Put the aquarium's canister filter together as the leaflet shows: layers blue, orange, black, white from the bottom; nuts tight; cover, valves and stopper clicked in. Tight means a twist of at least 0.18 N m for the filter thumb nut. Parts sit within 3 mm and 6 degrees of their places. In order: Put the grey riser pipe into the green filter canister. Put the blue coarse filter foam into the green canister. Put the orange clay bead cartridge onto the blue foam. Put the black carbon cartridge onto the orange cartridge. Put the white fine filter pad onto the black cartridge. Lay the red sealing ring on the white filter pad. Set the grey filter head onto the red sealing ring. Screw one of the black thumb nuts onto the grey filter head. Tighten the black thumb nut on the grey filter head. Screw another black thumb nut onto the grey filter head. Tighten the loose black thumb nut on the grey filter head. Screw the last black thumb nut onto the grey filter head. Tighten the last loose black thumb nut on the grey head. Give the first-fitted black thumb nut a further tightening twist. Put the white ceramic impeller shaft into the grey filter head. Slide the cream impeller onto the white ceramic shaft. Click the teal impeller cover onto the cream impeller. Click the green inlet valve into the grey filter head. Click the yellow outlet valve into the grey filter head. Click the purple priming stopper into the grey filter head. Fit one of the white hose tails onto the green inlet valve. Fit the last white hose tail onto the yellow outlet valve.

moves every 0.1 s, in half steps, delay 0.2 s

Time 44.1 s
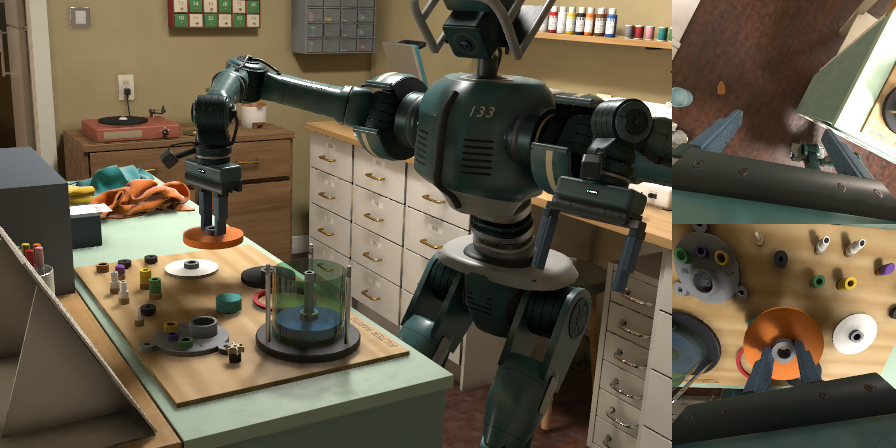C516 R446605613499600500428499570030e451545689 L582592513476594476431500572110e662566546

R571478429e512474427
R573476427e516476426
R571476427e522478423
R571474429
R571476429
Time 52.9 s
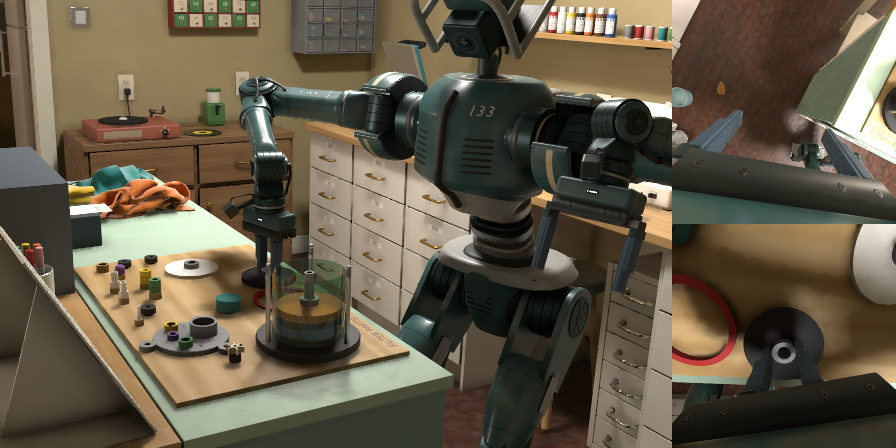C516 R467637645500600500429500570030e457558715 L582592513476594476431500572110e662565546

R498432500
R498412500
R500404498
R501402494502502500500
R503408483
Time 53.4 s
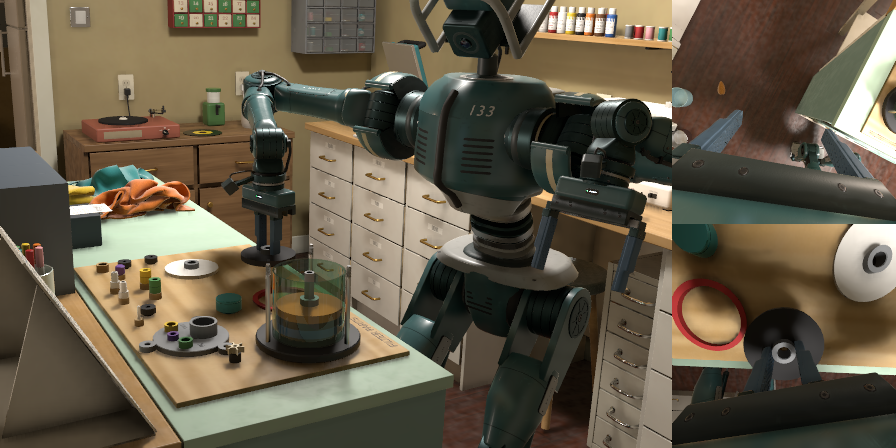C516 R467620645500600500428500570030e459554719 L582592513476594476431500572110e662565546

R507414468e488460467
R515434447500500500500e483450444
R520454428e479448424
R524476413e480452406
R528490404e484460395
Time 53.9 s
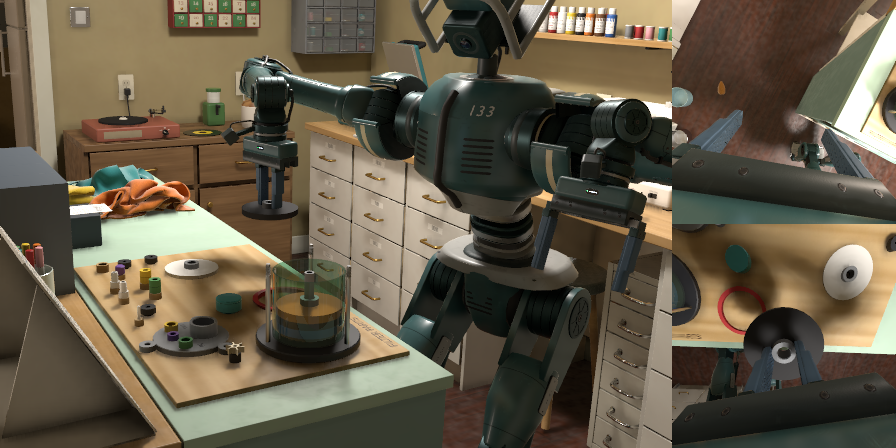C516 R470597636500600501429500570030e455543707 L582592513476594476431500572110e662565546

R530498400e490468392
R530500402e498476393
R528500404498502500500e505482400
R528500402e512488401
R528500402e518492402
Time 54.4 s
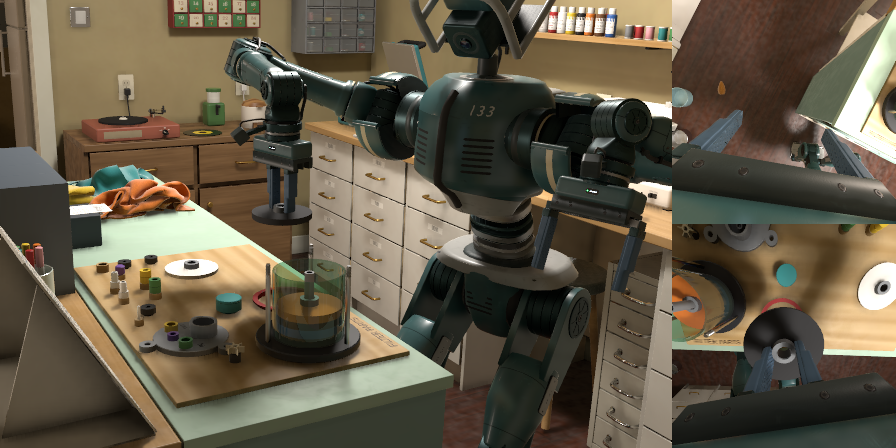C516 R478595610500600501429499571030e454534677 L582592513476594476431500572110e662565546

R528500402e523496405
R528500402e529500406
R527500404e534504411
R524502415e536506423
R519504430
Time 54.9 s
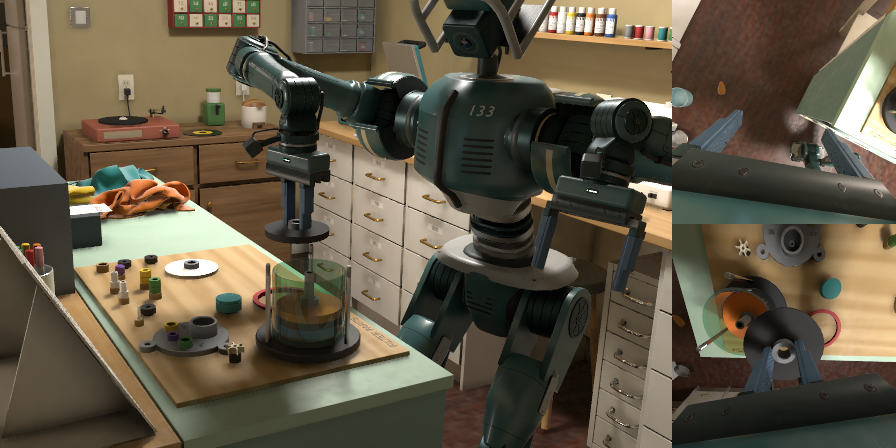C516 R486595583500600501430499571030e461533650 L582592513476594476431500572110e662565546

R512510453
R504514477
R501510492
R500504498
hold
